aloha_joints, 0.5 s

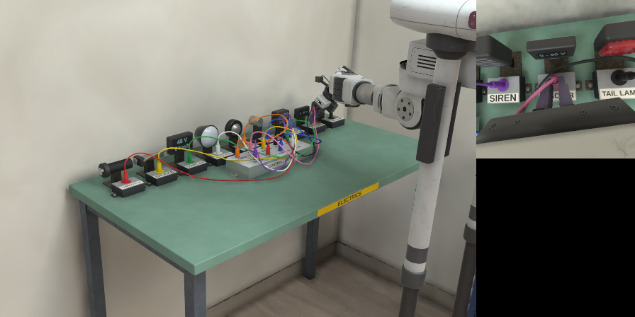R joints 17 83 94 39 -57 -70 -72, 915 -398 52, 54 7 -84, 15 -99 1, 12. Torso joints 668. Base. Camera -478 1283 732, 68 -63 -37, -67 -74 1
[0.298, 1.453, 1.633, 0.681, -1.000, -1.224, -1.264, 0.11, 0.668, 0.000, 0.000, 0.000]

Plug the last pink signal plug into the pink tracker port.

[0.287, 1.458, 1.615, 0.695, -1.014, -1.243, -1.243, 0.24, 0.667, 0.000, 0.000, 0.000]
